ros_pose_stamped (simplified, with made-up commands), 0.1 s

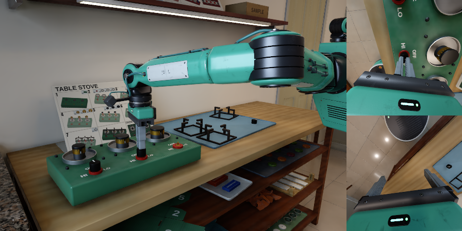R 341 -197 295, 0 0 -100, 28 96 0, 110. L 182 796 110, 0 0 -100, 100 6 0, 7. Base. Camera -522 961 381, 91 -35 -24, -36 -93 0
right_pose: {position: {x: 0.3413, y: -0.1974, z: 0.2953}, orientation: {x: -0.143, y: -0.990, z: 0.002, w: 0.001}}
right_gripper: {position: 0.1100}
left_pose: {position: {x: 0.1825, y: 0.7963, z: 0.1097}, orientation: {x: 0.685, y: 0.728, z: 0.000, w: 0.000}}
left_gripper: {position: 0.0069}
base: {forward: 0.0000, left: 0.0000, turn_left: 0.000}

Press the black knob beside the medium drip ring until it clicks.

right_pose: {position: {x: 0.3413, y: -0.1977, z: 0.2953}, orientation: {x: -0.143, y: -0.990, z: 0.002, w: 0.001}}
left_pose: {position: {x: 0.1822, y: 0.7953, z: 0.0979}, orientation: {x: 0.685, y: 0.728, z: 0.000, w: 0.000}}
left_gripper: {position: 0.0084}
base: {forward: 0.0001, left: -0.0001, turn_left: 0.000}
